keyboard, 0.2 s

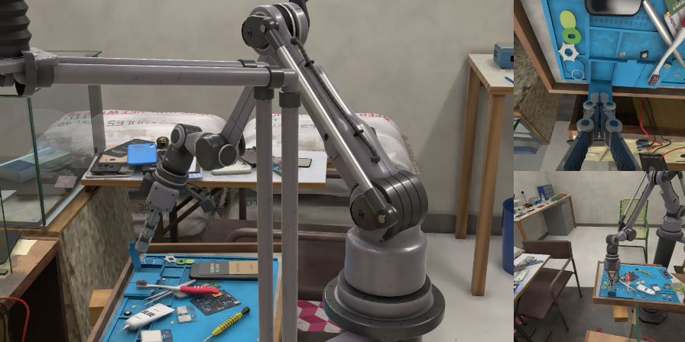R -232 630 1318, -41 91 2, -4 1 -100, 0. Camera 697, 0 34 94, 100 1 0

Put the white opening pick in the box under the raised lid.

> d11 f2 w6 i1 q7 z31
